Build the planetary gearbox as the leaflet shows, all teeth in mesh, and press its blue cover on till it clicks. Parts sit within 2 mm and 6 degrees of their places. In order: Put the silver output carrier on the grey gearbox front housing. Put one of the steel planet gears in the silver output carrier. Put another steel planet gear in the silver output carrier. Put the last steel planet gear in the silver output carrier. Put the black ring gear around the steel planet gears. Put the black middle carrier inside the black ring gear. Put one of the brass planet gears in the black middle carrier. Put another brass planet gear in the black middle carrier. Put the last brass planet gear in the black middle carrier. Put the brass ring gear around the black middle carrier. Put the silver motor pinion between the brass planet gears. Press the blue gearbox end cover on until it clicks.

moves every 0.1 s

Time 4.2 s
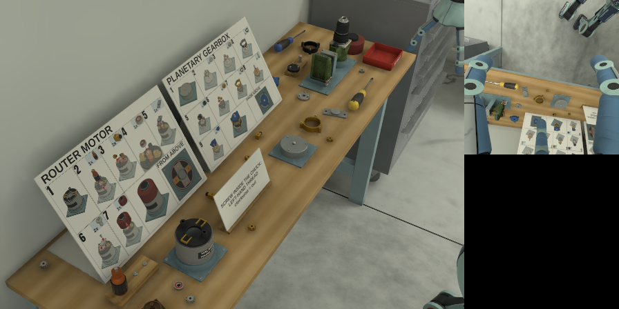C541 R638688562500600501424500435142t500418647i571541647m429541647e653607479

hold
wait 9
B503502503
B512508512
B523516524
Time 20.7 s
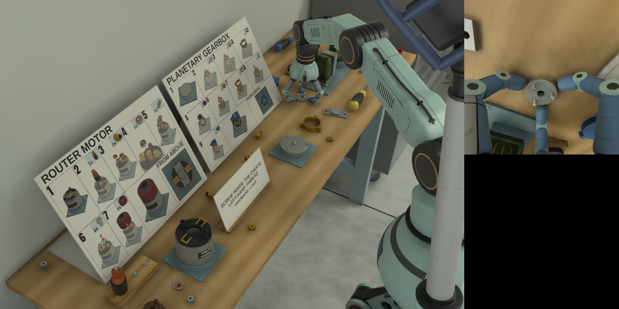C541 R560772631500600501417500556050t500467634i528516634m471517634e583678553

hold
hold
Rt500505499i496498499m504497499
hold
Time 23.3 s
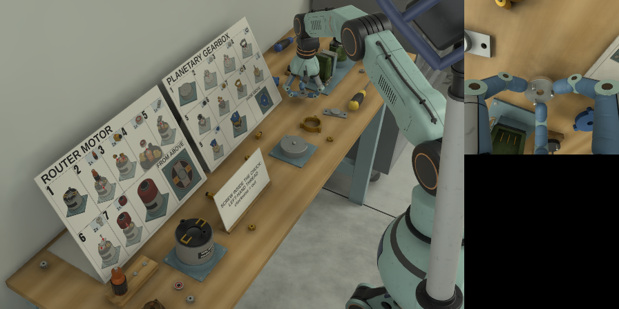C541 R559764627499600500417499556038t500470632i522513632m478512632e583671551

R495488476
R494490472501500501500
R493493467
R492495462501500501500
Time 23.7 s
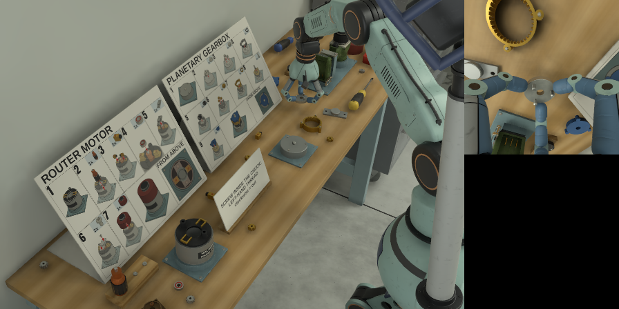C541 R556761615498600502417497555038t500470632i522513632m478512632e581655543

R491496459
R491497457501500502500
R491498458
R491497457500499501500
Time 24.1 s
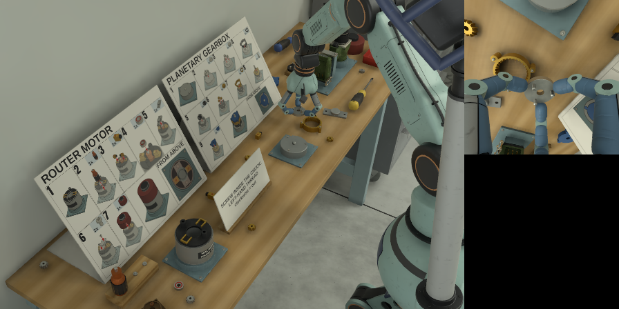C541 R552760597496600504417494555038t500470632i522513632m478512632e579642533

R491497458501499501500
R491498458501500502500
R491498458
R492498460500500501500
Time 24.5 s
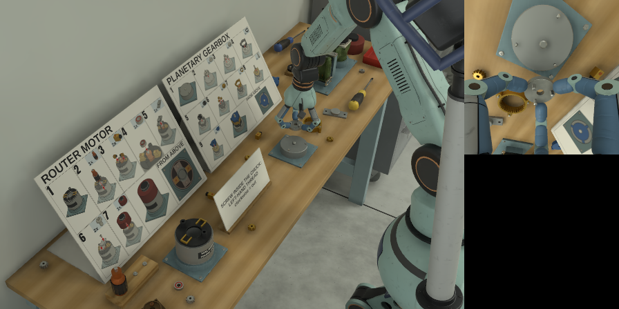C541 R548759576493600506417491555038t500470632i522513632m478512632e578633523

R493498464501499501500
R494498470501499501500
R495499478500500501500
R497499486
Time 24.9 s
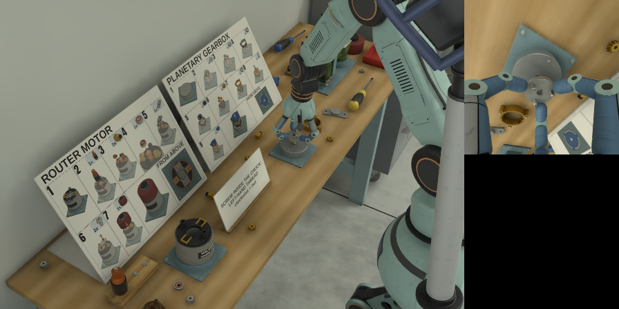C541 R545759565492599508417489554038t500470632i522513632m478512632e577628515

R499499493
hold
Ri493494497m508496496
hold
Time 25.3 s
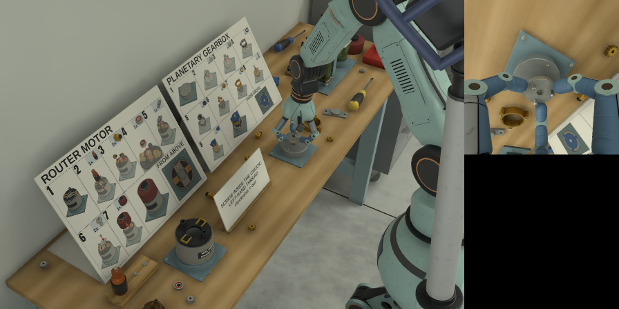C541 R545758563492599507417489554038t500470632i522513632m478512632e577627514

R500501500
R501506501500501500500i491495495
R503511502501502501500
R503511502
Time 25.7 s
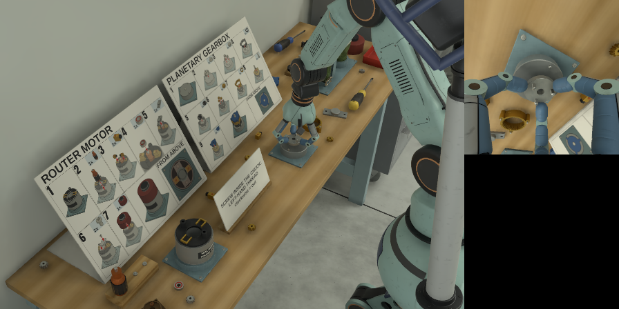C541 R546761564491599508418488555038t500470632i523512633m479513632e576628516

R501507500
R500505500
R500504500
hold
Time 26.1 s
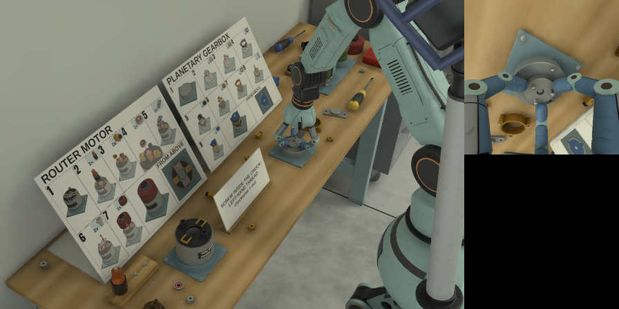C541 R546764564491599508418488556038t500470632i523512632m479512632e575630517

R500501500
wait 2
Rt500503499i495498498m504498498
Rt500501500i499500500m501500500
Rt500498503i502501500m498501500
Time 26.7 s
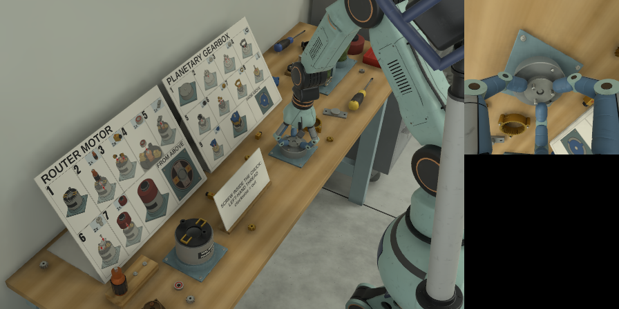C541 R546764564491599508418488556038t500470632i523512632m478512632e576630517

Ri503502500m497502500
R500499500t500498502
R499496500t500498502i502501500
R499490500500501500500t500498501
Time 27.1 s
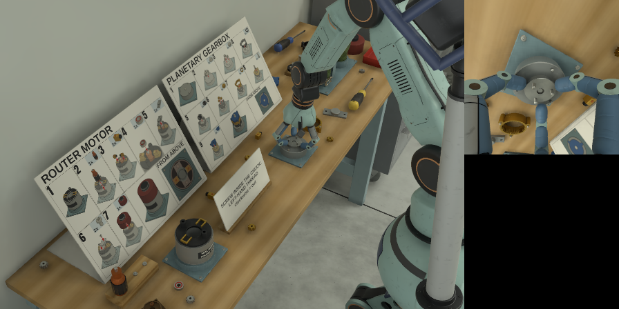C541 R546763564491599508418488556044t500468635i526514632m476514632e576629517

R500482500500502500500t500500499i503502501m496502501
R500469500499503500500t500501498m496502502
R499458498499504499500
R495454491499505499500t500500499i501501501
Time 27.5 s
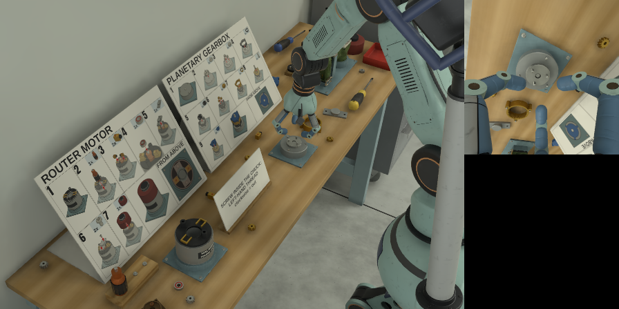C541 R546750564492599508420489559048t500468634i528515633m472516633e580623510

R490456482499505499500
R484467470499505499500t500499500
R478478460499505499500i500501500
R475490455499505500500
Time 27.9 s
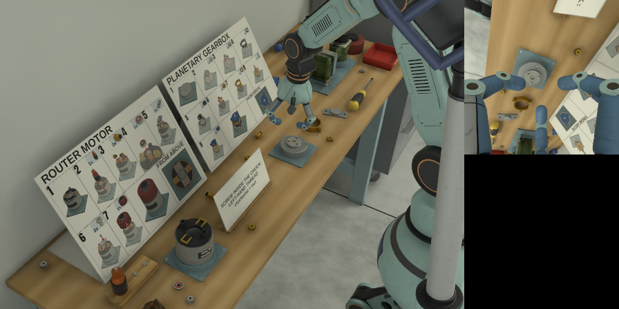C541 R539735551493600507425490565049t500467634i528516634m472516634e584615497

R475497454499505500500
R475500452498505500500
R475501453498505499500
R475500453499505499500
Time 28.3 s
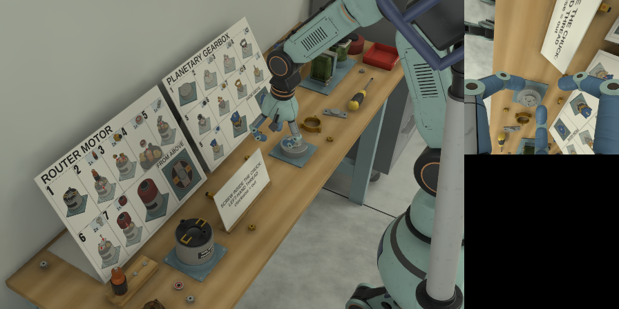C541 R528735531495600507430492571049t500467634i528517634m472516634e582613489

R475500453499505500500
R475500453498505500500
R475501453498505500500
R475501454499504500500
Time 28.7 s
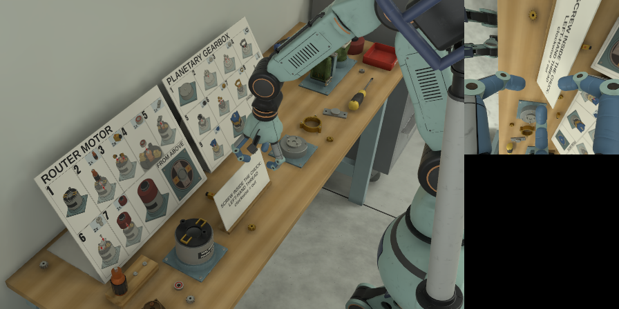C541 R517735510496600506436493576049t500467634i528517634m472516634e579613484

R474500453499505500500
R475500452498505500500
R475501453498505500500
R475501454498505500500
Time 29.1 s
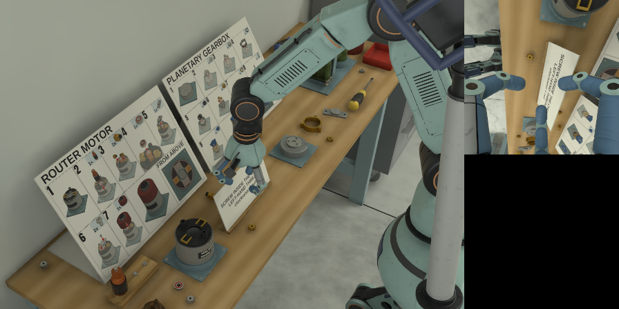C541 R506735489497600505442494581049t500467634i528517634m472516634e573616479

R475500454498505500500
R475500453499505500500
R475500453499505500500
R475501454498505500500
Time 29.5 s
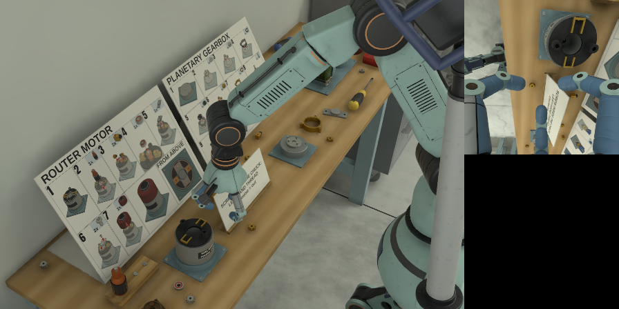C541 R495735468498600504448496585049t500467634i528517634m472516634e564620472

R475501454498505500500
R475501453499504500500
R476503453499504500500
R477511456499505500500
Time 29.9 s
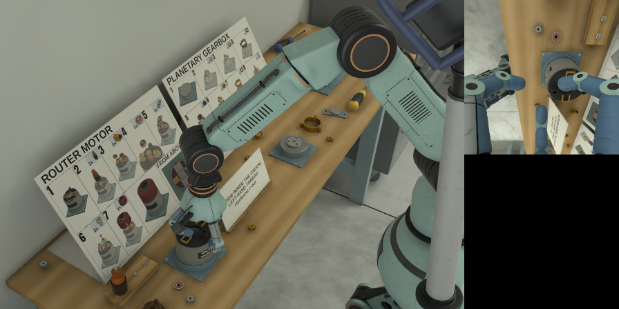C541 R484735448499600503454497589049t500467634i528517634m472516634e555626464

R479520461499505500500
R485530473498504500500
R491538483498504500500
R496541492499504500500
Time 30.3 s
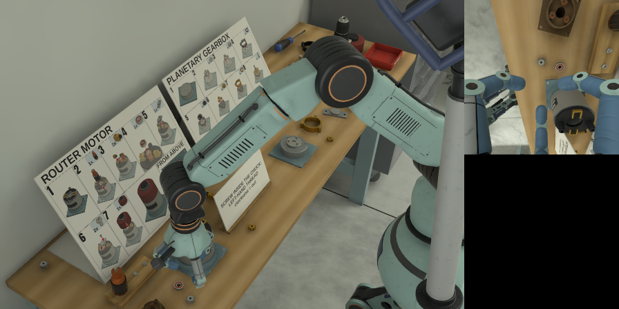C541 R477747435500600501461499592049t500467634i528517634m472516634e545637457

R499539498499504501500
R500532500499503501500
R501522501499502500500
R501511501
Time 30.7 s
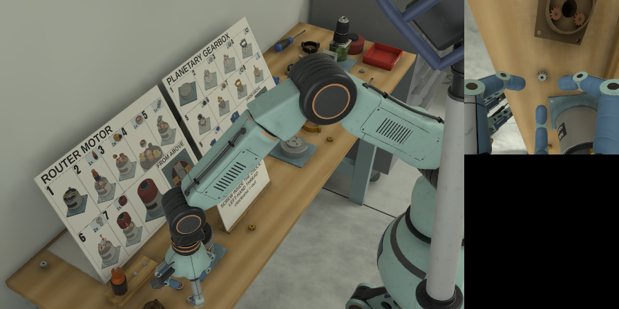C541 R477761434500600500465500594049t500467634i528517634m472516634e540644455

R500503500
hold
R500500500
R500501500t500506499i495497499m505498499
R500504500t500512499i490494499m510495499
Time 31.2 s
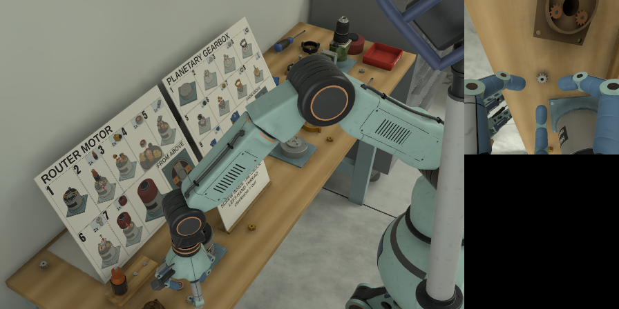C541 R477762434500600500465500594048t500468634i528516634m472516634e539644455

R499508500
R499510500t500508499i495497499m505497499
R499510499t500501499i499499499m501499499
R499510499t500502499i497498498m503498498
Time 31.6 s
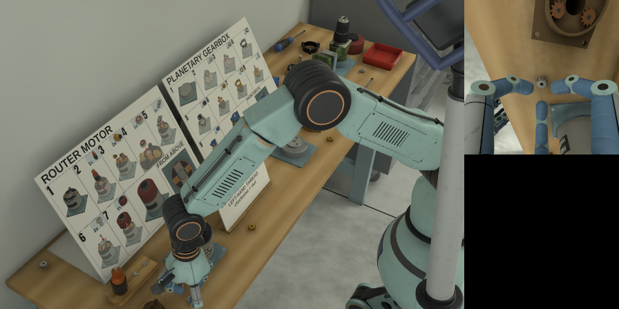C541 R476766434500600500465500594028t500479632i520511633m481512633e538647455

R499510499t500501500i498499500m502499500
R499510500t500500499i497498499m503498499
R500509500t500499501i501500501m499500501
R500505500t500502500i497498499m503498499
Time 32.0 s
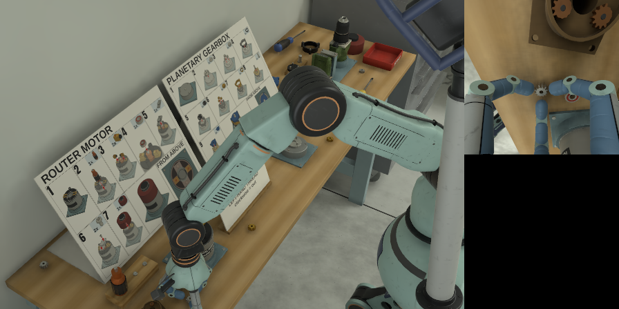C541 R476770434500600500465500594024t500479632i517510632m483510632e536649454

Rt500499501i501500501m499500501
Rt500502499i497498499m503498499
Rt500499500i501501501m499501501
Rt500505501i496498501m504498501
Rt500504501
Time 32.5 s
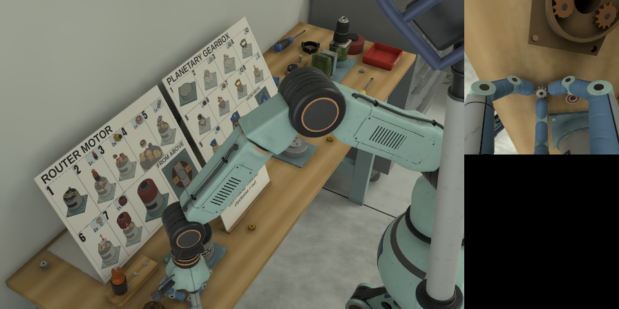C541 R476771434500600500465500594021t500481632i516509632m484509632e536649454

Rt500505500i496498500m504498500
Rt500505500i495497500m505497500
Rt500500499i498499499m502499499
Rt500502498i496497497m504497497
R500500500i495497496m505497496
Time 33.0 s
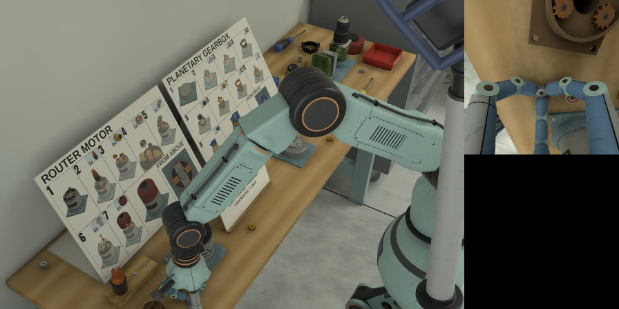C541 R476771434500600500465500594014t500484633i513507633m487507633e536649454

R500492500t500503498
R500482500m505498496
R500467500t500504497i494497495m506497495
R500455500500499500500t500505497i493497495m507497495
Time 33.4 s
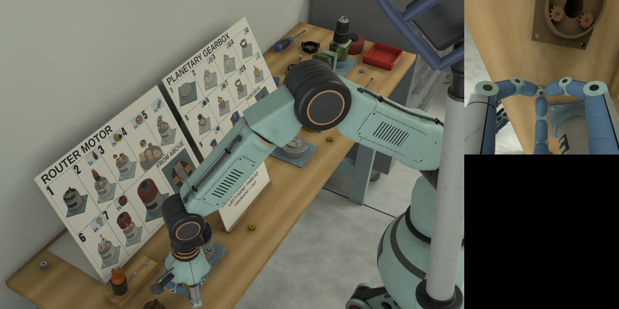C541 R476763434500600500465500594014t500484633i513507633m487507633e539645455

R501448502
R502446505
R507452515500499500500
R514459527
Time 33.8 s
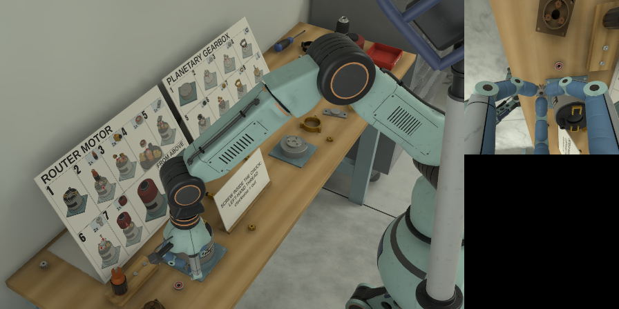C541 R477743435499600500464500593014t500484632i513507633m487507633e549633459

R521473539500499499500
R525487545
R525496547
R525499548501499500500
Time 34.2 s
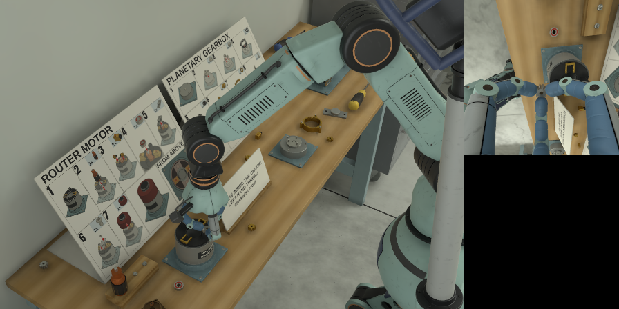C541 R488733455499600499463501593014t500484632i513507633m487507633e559623468

R527500550
R527500550500499499500
R527500550500499499500
R526500549
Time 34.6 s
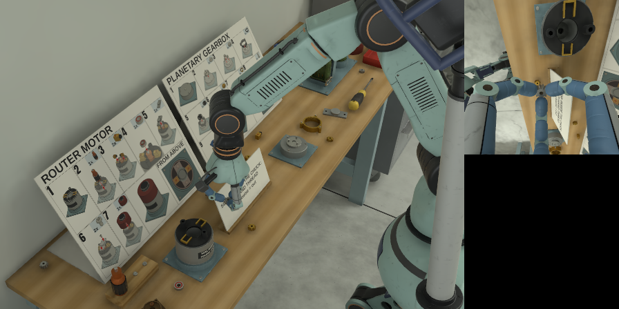C541 R500733477500600499461501592014t500484632i513507633m487507633e568618476

R526499549501499500500
R526499550
R526500549501499499500
R526500549
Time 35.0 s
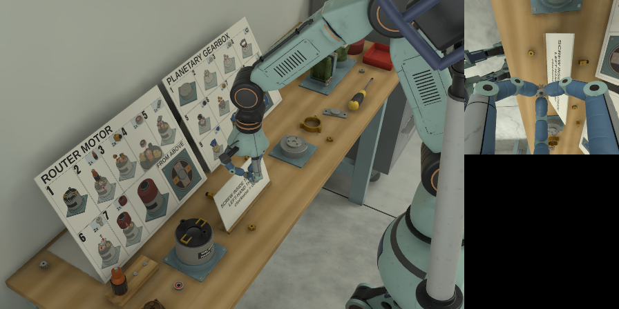C541 R510733496499600500460500592014t500484632i513507633m487507633e576615482

R526500549500499500500
R527500550500499500500
R527500550
R526500549501499499500
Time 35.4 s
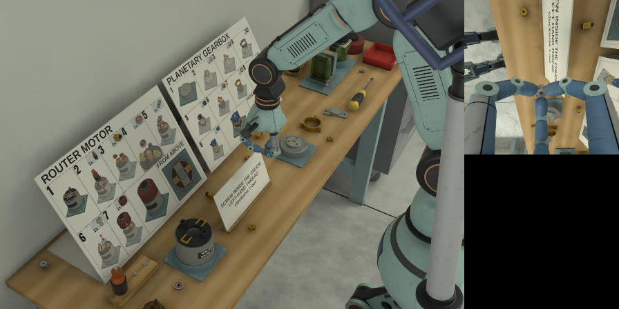C541 R523733520499600499459501591014t500484632i513507633m487507633e580614488

R526500549
R526500549
R526500550501499500500
R526501550
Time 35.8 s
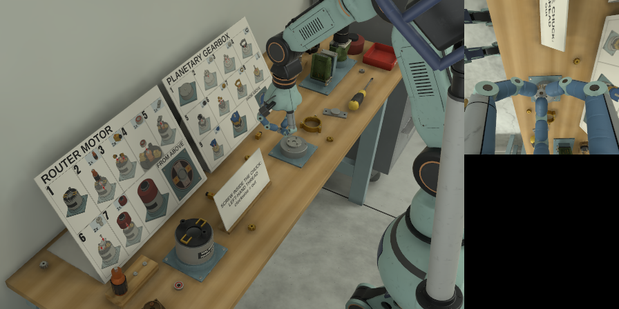C541 R535733542499600499458500591014t500484632i513507633m487507633e582615495

R525504548
R525508547500499499500
R522519541
R516530530501499500500
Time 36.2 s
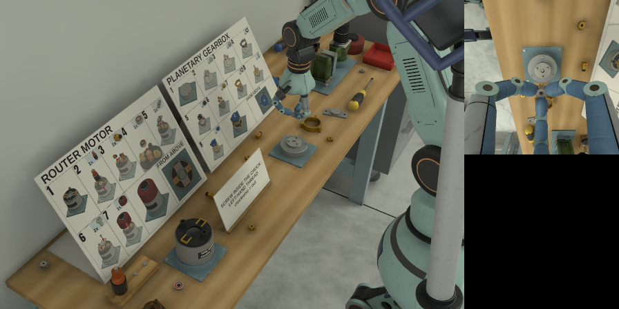C541 R546737562500600499456501590014t500484632i513507633m487507633e582620506

R509538518i493496495m507496495
R504540508
R502534503
R501523500501499500500
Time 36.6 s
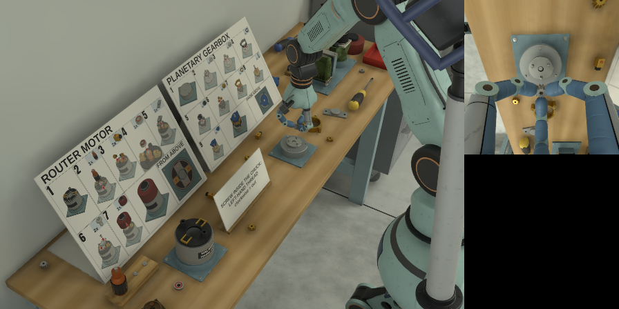C541 R548753567500600500456500590014t500484633i513507633m487507633e578628516

R500512499
hold
hold
hold
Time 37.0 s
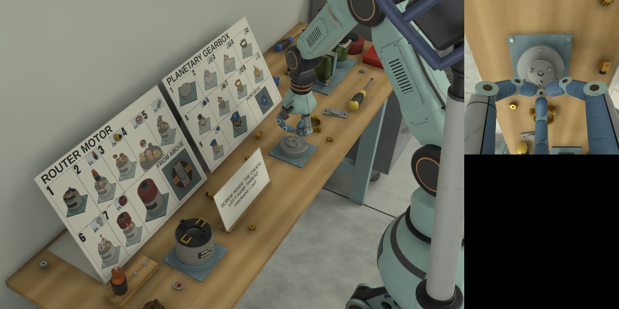C541 R548756567500600500455500589014t500484633i513507633m487507633e577629517

R500504500498499500500
R500508500497499500500
R500509501498499500500
R500507500
